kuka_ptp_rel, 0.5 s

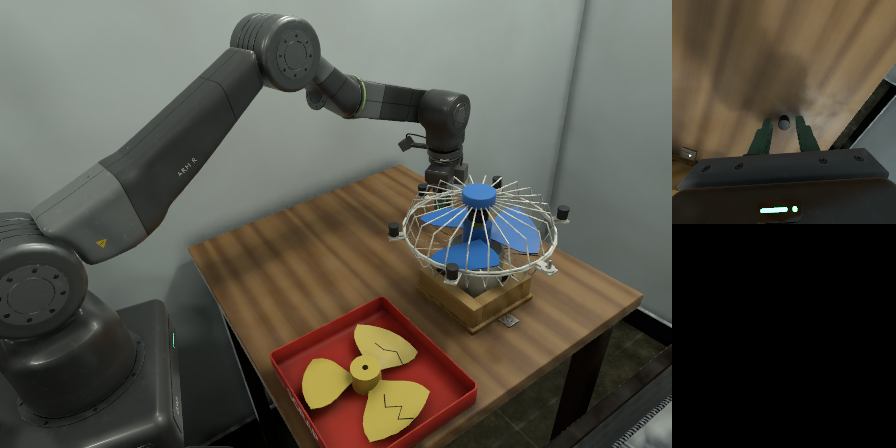R joints -22 76 36 0 69 -109, 754 215 23, 0 0 -100, 75 66 0, 33. Torso joints 450. Camera 308 -524 571, 22 81 -55, 94 -33 -11

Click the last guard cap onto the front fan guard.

PTP_REL {A1 -0.02, A2 0.47, A3 -0.24, A4 -0.03, A5 -0.13, A6 0.03}
GRIP(14.9)
